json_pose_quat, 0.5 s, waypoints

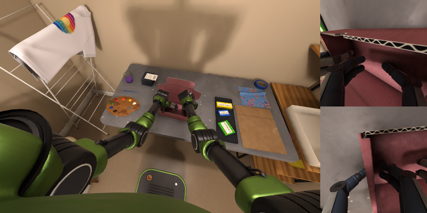R 658 -102 793, 15 5 -99, 5 100 6, 24, tips 0 -21 146, 12 20 147, -12 20 146. L 660 19 794, 15 -64 -76, 21 77 -60, 37, tips 0 27 145, 12 -27 146, -12 -28 146. Base. Camera 100 15 1650, 54 12 -83, 21 -98 0
{"right": {"position": [0.658, -0.102, 0.793], "rotation": [0.077, 0.029, 0.996, 0.030], "gripper": 0.024, "thumb": [0.000, -0.021, 0.146], "index": [0.012, 0.020, 0.147], "middle": [-0.012, 0.020, 0.146]}, "left": {"position": [0.660, 0.019, 0.794], "rotation": [0.105, 0.077, 0.935, -0.331], "gripper": 0.037, "thumb": [0.000, 0.027, 0.145], "index": [0.012, -0.027, 0.146], "middle": [-0.012, -0.028, 0.146]}, "base": [0.000, 0.000, 0.000]}

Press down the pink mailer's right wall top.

{"right": {"position": [0.658, -0.102, 0.785], "rotation": [0.076, 0.029, 0.996, 0.030], "gripper": 0.017, "thumb": [0.000, -0.016, 0.146], "index": [0.012, 0.015, 0.147], "middle": [-0.012, 0.016, 0.146]}, "left": {"position": [0.658, 0.017, 0.783], "rotation": [0.101, 0.077, 0.933, -0.335], "gripper": 0.063, "thumb": [0.000, 0.052, 0.147]}, "base": [0.000, 0.000, 0.001]}
